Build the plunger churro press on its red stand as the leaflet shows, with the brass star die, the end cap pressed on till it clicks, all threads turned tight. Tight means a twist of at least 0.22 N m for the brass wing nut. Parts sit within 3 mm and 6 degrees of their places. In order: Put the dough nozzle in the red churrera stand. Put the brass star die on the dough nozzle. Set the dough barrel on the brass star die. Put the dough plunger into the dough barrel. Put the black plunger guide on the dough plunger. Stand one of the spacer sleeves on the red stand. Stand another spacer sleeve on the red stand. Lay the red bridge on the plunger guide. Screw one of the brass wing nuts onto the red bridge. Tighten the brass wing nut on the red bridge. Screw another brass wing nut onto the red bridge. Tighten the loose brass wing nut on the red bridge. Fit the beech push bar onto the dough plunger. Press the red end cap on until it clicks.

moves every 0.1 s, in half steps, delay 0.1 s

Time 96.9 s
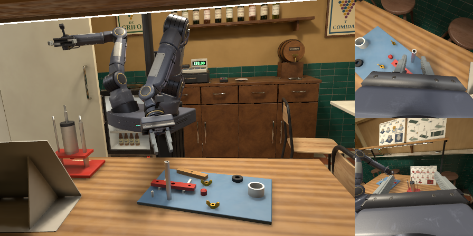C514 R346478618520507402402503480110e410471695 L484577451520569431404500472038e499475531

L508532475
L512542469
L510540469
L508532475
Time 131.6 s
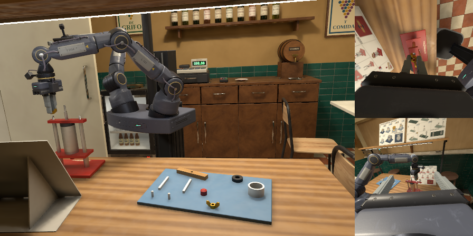C514 R345479618520507402402503480110e410471695 L366553520500600500540500592015e437483550

hold
hold
L504498502
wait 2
L502506500
L502512502
L502516502
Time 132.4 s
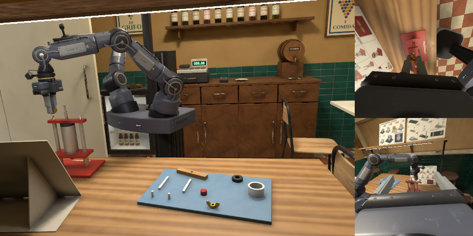C514 R345479618520507402402503480110e410471695 L366554520500600500540500592015e437483550

L502514502
L504516500
L504514500
L502508500
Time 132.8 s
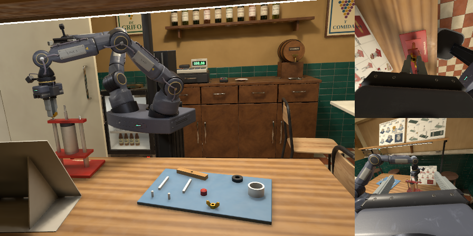C514 R345479618520507402402503480110e410471695 L366558520500600500540500592015e437484550

L502502502
hold
hold
L504500502498544500500e507502487
